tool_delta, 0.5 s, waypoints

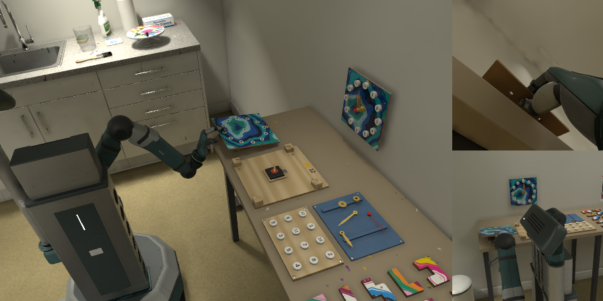R -84 822 1204, 94 -19 29, -18 -98 -6, 0, tips 16 40 122, 21 53 125, 4 53 125. Base. Camera 872, -5 61 79, 100 9 0

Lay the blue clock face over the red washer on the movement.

R500550509493500500500t506536479i497469480m500482488 B500500500
